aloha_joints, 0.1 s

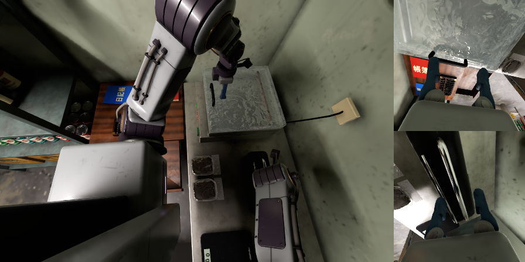R joints 118 -22 49 73 49 -21 -79, 429 63 1004, 29 -1 -96, 96 -2 29, 52. L joints 152 8 -46 116 -19 -37 -34, 292 433 1076, 0 0 -100, 0 -100 0, 72. Torso joints 561. Base. Camera 164 56 1578, 3 36 -93, 100 -7 0
[2.647, 0.144, -0.806, 2.027, -0.324, -0.640, -0.585, 1.00, 2.053, -0.391, 0.862, 1.277, 0.859, -0.373, -1.381, 0.73, 0.561, 0.000, 0.000, 0.000]

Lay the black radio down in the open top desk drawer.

[2.647, 0.144, -0.807, 2.026, -0.324, -0.641, -0.585, 1.00, 1.967, -0.400, 0.846, 1.212, 0.874, -0.333, -1.425, 0.25, 0.561, 0.000, 0.000, 0.000]
